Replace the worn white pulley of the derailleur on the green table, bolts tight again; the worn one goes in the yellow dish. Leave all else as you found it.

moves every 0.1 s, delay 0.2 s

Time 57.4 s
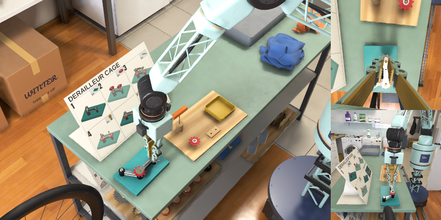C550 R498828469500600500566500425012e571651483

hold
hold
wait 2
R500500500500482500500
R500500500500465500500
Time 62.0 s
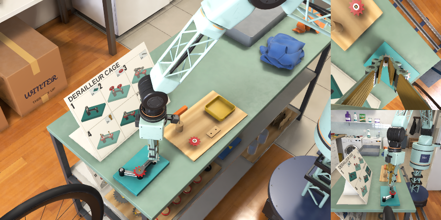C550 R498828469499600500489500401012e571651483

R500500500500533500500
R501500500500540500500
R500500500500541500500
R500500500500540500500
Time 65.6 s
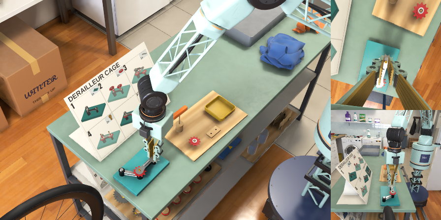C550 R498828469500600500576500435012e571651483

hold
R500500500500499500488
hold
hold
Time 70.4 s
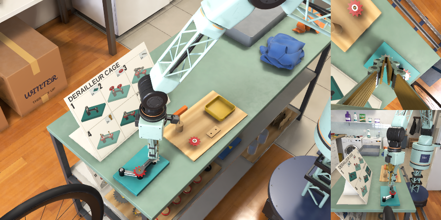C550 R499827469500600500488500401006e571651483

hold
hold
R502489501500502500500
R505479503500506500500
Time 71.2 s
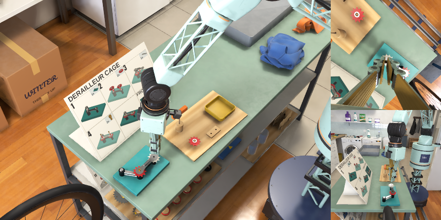C550 R502820471499600500475500403006e576644484

R534501522500538498500
R534500522501537498500
R535500522501537498500
R534500521500537498500
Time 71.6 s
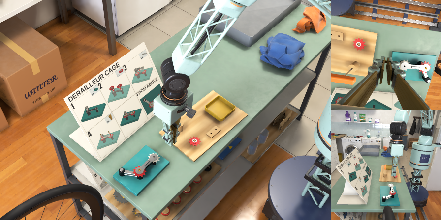C550 R517820480498600499427498432006e582636490

R534500521500538498500
R534500522500538498500
R534501522501538498500
R534504522501537498500
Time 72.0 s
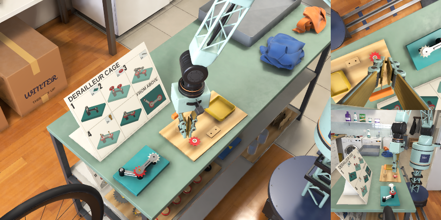C550 R534820491498600499400498491006e588629497

R534508521501537498500
R533512521500537498500
R529520518500532499500
R523527515501525499500
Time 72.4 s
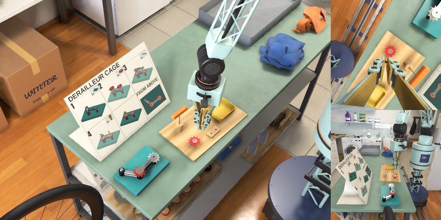C550 R549822500499600500411499546006e589627503

R513525508501515499500
R505518503
R501509500
R500505500500500500500
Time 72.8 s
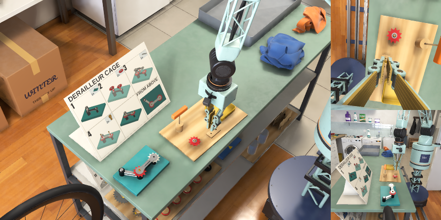C550 R557832505500600500431500572006e583633506

hold
hold
hold
R500504500
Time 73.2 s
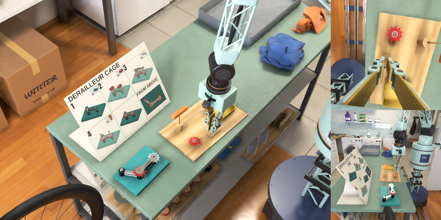C550 R557834505500600500431500572006e582634506

R500508500499500500500
R499509500
R500506500
R500504500
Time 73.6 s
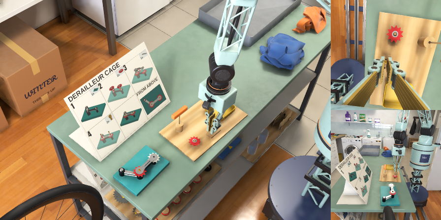C550 R557836505500600500431500572006e581636506

R500503500
R500502500
hold
hold
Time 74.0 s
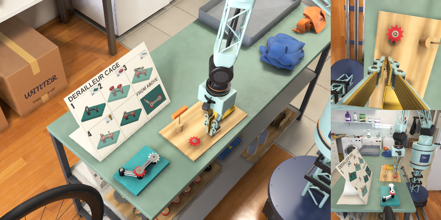C550 R557838505500600499431501572006e579638506

hold
R500502500
R500504500500500500511
hold
R500501500
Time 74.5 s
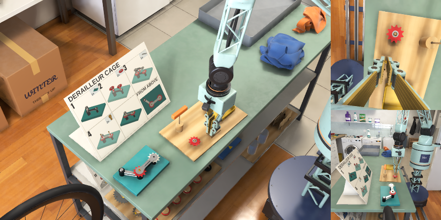C550 R557838505500600499431500572006e579638506

hold
hold
hold
R500488500
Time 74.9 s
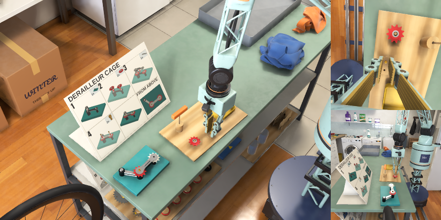C550 R557839505500600499431500572017e578639506

R497476498
R487467491
R475467483500499500500
R466473476500498499500
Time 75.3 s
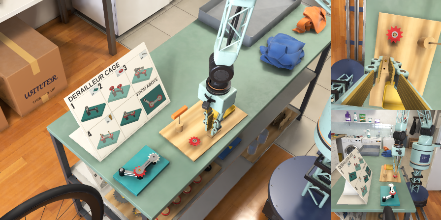C550 R557834505499600499431500572017e582634506

R460482471500498499500
R455492469
R454496468500498500500
R455499469
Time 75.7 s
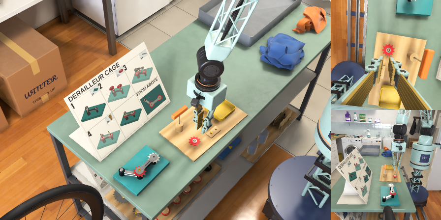C550 R540822494500600499429501570017e587630497

R455501469499498502500
R455501468499498502500
R455501468499498502500
R455502469499498502500
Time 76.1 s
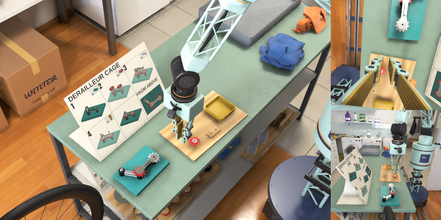C550 R523821483501600500427501569017e582635491

R455502469499498502500
R459503471
R465505475499499502500
R476506483
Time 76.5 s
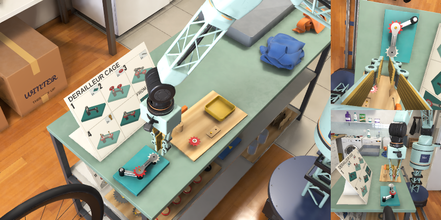C550 R501821468502600501425501566017e574648481

R486507491499499503500
R494505497
R499504499
hold
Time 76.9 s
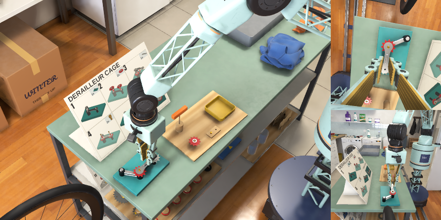C550 R492823462501600501424500565017e571654478

hold
hold
R500505500
R500509500
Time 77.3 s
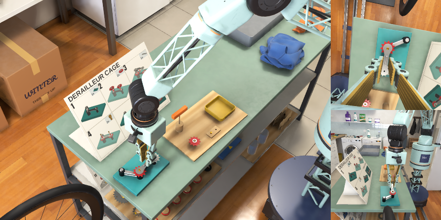C550 R492824462500600500424500565017e571653479

R500510500
R500506500
R499502500500500500500
hold
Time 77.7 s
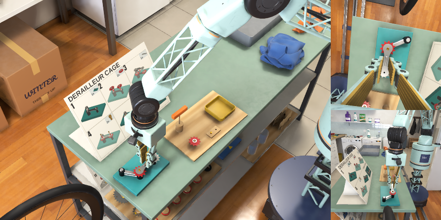C550 R492827462500600500424500565017e570655478

hold
hold
R500500500500500500483
hold
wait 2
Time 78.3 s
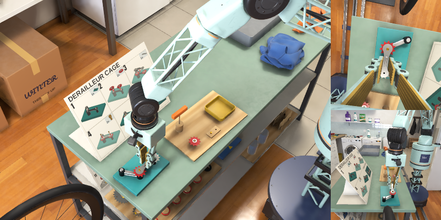C550 R492828462500600500424500565017e569656478

hold
hold
hold
hold
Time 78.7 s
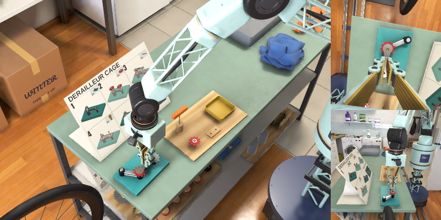C550 R492828462500600500424500565005e569656478

R501500499500505500500
R503500498500510500500
R504499497500512500500
R503499496500513500500
R503500496500515500500
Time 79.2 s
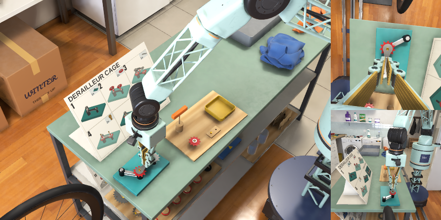C550 R493828461500600500431500572005e569655478

R503500495500516500500
R504500495500517500500
R503500495500517500500
R503499495500517500500
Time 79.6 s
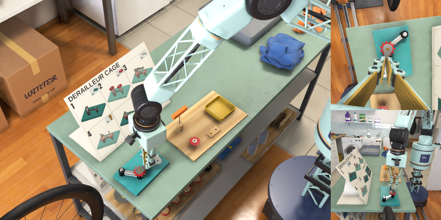C550 R494828459500600500453500588005e570655476

R502500494499518500500
R502500494499518501500
R502500494499517501500
R501500494500517501500
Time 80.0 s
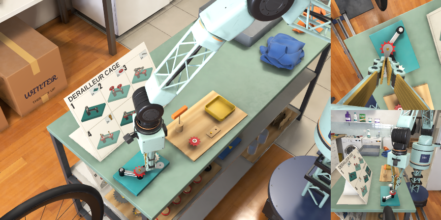C550 R495828456499600500478500598005e571654475

R500500494500516501500
R501500494500515501500
R501500495500514502500
R500500496500513502500
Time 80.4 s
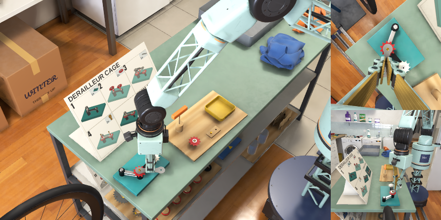C550 R495828454498600500501500600005e571654473

R500500496500510501511
R500500498500506500500
hold
R500500500
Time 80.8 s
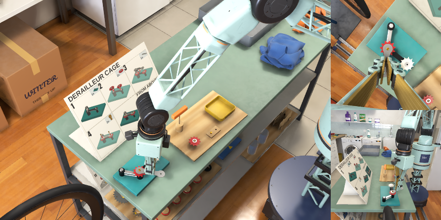C550 R496828452497600501518500598007e572654472

hold
hold
hold
R500491502500497500540
R501483505500492500540
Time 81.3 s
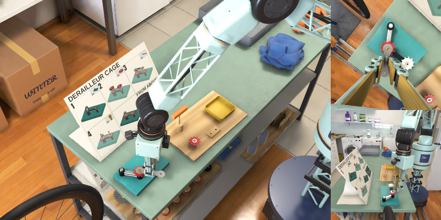C550 R496828452497600501519500598017e572654471

R502483511500482499540
R502490516501472499539
R502496519501467498500
R504498519501466498500
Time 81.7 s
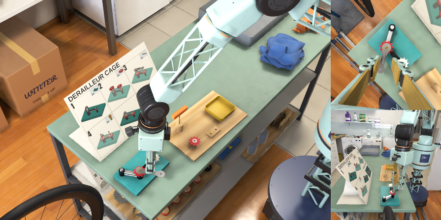C550 R496822456497600500499500600044e574650474

R503500520501466498500
R503501519500467498500
R503502516500471499500
R502504514500476499500
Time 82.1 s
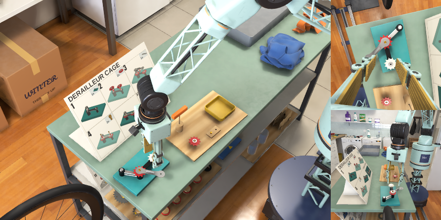C550 R498822464499600500449499586062e574648479

R501505509501485499500
R500506505501492500500
R501505501
R501503500
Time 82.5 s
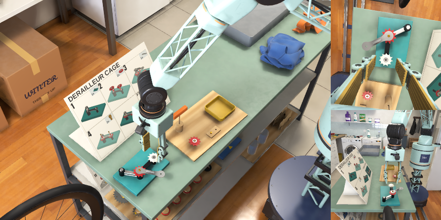C550 R498824469500600500425500566062e573648483

hold
hold
R500500500
hold
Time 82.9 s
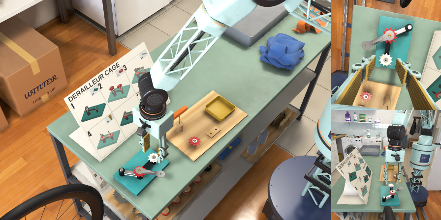C550 R499825469500600500424500565062e573649483

R500502500
R500508500
R500514500
R499514500
R499508500
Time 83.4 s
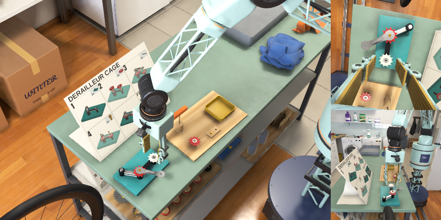C550 R499827469500600500424500566062e572650483

R500503500
hold
hold
R500500500500500500474
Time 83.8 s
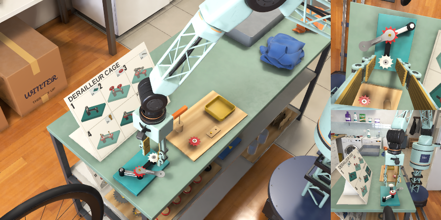C550 R498830469500600500424500566062e570653482

hold
hold
hold
hold
hold
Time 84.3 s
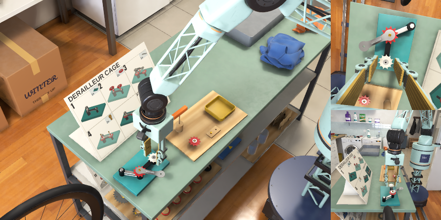C550 R498830469500600500424500566046e570653482

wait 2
R500489500
R502476502500499500500
R508462507500498499500
R514458514500496499500
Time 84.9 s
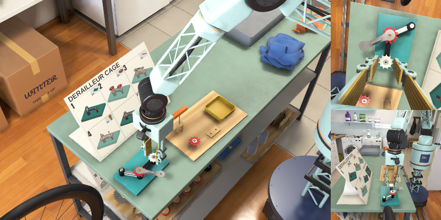C550 R498829469499600500424499566046e571652482

R523463524500493499500
R531472531500491499500
R535483536500490498500
R538490538501490497500
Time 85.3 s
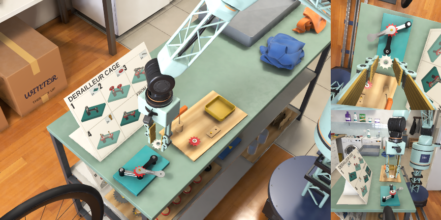C550 R505812475498600500420499560046e581638487

R538496539501490498500
R539499539501489498500
R539500538501489498500
R539501538501489498500
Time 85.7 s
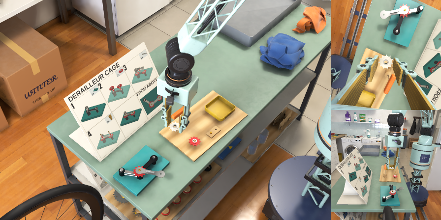C550 R521807491498600499412499548046e590626497

R539500539502489498500
R538501539502489498500
R539502538501489498500
R539505538501489498500
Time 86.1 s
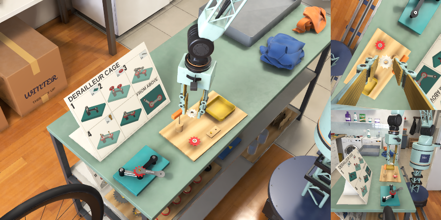C550 R540807509498600499405498530046e598618511

R538508538501490498500
R537513537502490498500
R535523535502490498500
R531531530502491499500
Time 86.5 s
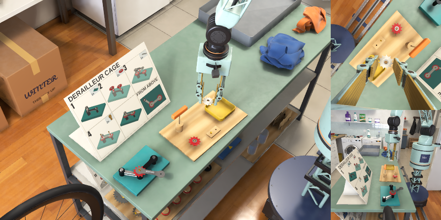C550 R554809524498600499401499516046e602616519

R521536522501494499500
R513537512501497499500
R506530505
R502519501
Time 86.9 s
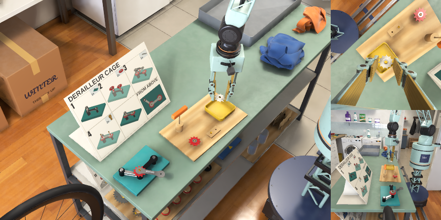C550 R567821536499600499400499503046e597622531

R500509501
R500505501
hold
hold
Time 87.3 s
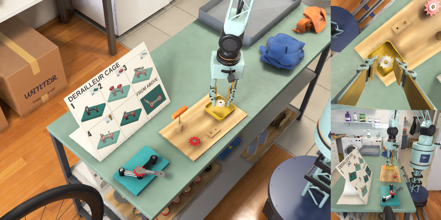C550 R569830538500600500400500502046e589630533

hold
R501508499
R502515498
R501519499
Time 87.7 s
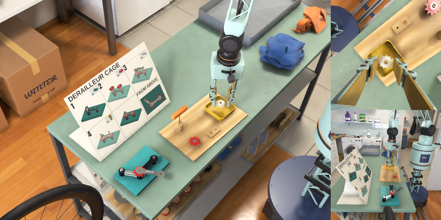C550 R569831538500600500400500502046e589630533

R502517499
R500513500
R500508500500500500510
R500503500500500500507
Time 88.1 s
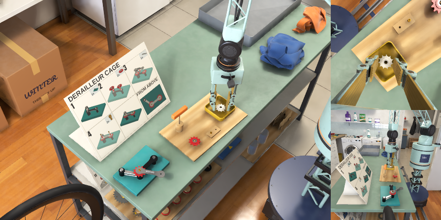C550 R570839537500600500400500502046e582637534

hold
hold
hold
hold
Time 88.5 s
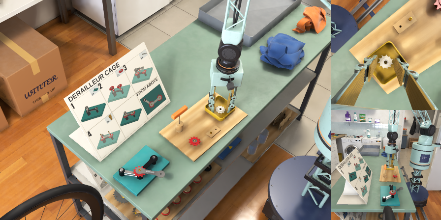C550 R570840537500600500400500502053e582638535

R500489500
R499479498500501500511
R492477486500507500500
R481483472500513500500
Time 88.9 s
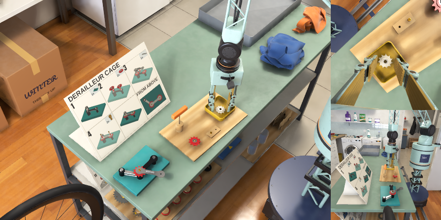C550 R569835537500600500400500503053e585634534

R474491462500516499500
R471495458500518500500
R470499457500519500500
R471500456499519500500
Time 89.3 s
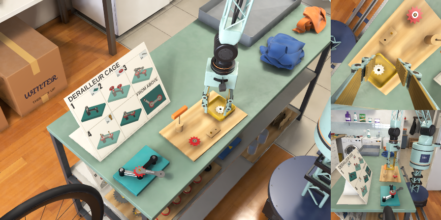C550 R561830525500600501402500522064e586631523

R471501456499519501500
R472501457499519501500
R474501461498517501500
R478502467498514501500
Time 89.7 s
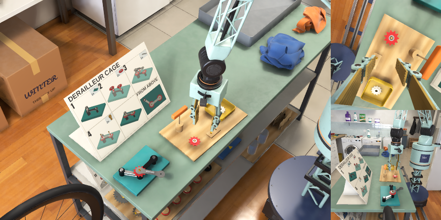C550 R548830506501600502413500549064e583633507

R485503478498510501500
R492503487498505502500
R497504496498502501500
R500503499
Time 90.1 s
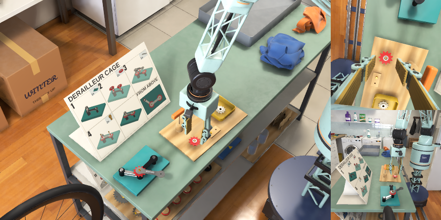C550 R539831494501600501424500565064e581636497

R500502500499500501500
hold
hold
hold
